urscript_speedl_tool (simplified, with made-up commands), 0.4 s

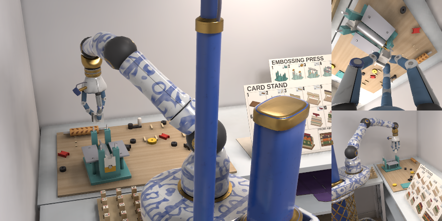R -267 717 1516, 0 100 0, -45 0 89, 20, tips 0 -28 151, 11 7 147, -12 7 147. Base. Camera 935, 0 43 91, 100 1 0

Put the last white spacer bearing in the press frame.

speedl(in_tool([-0.026, 0.028, 0.023, 0.11, 0.02, 0.32]), a=5)
rq_move(245)
set_thumb([0.000, 0.000, 0.000])
set_index([0.000, 0.000, 0.000])
set_middle([0.000, 0.000, 0.000])
set_base([0.000, 0.000, 0.000])
